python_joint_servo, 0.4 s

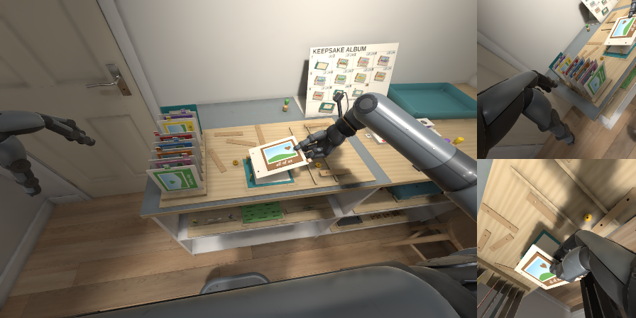R joints 8 69 -6 112 105 -83 115, 487 -263 124, -2 96 -29, 1 -29 -96, 0, tips 17 39 123, 24 54 125, 6 54 124, -14 43 56. L joints 67 146 -64 136 -48 46 164, 372 294 307, 0 1 -100, -94 34 0, 96, tips 17 13 122, 29 -106 123, 6 -107 125, -18 -107 121. Torso joints 676. Base. Head -8 52. Camera 124 -11 574, 61 -8 -79, -14 -99 0
right.servo_j([0.142, 1.213, -0.113, 1.947, 1.824, -1.455, 2.001])
right.gripper.move(0.000)
right.move_thumb(0.017, 0.039, 0.123)
right.move_index(0.024, 0.054, 0.125)
right.move_middle(0.006, 0.054, 0.124)
right.move_ring(-0.014, 0.043, 0.056)
left.servo_j([1.166, 2.543, -1.121, 2.380, -0.844, 0.802, 2.856])
left.gripper.move(0.096)
left.move_thumb(0.017, 0.013, 0.122)
left.move_index(0.029, -0.106, 0.123)
left.move_middle(0.006, -0.107, 0.125)
left.move_ring(-0.018, -0.107, 0.121)
torso.move(0.676)
base.move(0.000, 0.000, 0.000)
head.move(-0.139, 0.906)

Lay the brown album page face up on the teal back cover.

right.servo_j([0.128, 1.215, -0.107, 1.945, 1.832, -1.454, 2.008])
right.move_thumb(0.021, 0.064, 0.111)
right.move_index(0.023, 0.039, 0.118)
right.move_middle(0.006, 0.043, 0.118)
right.move_ring(-0.013, 0.043, 0.056)
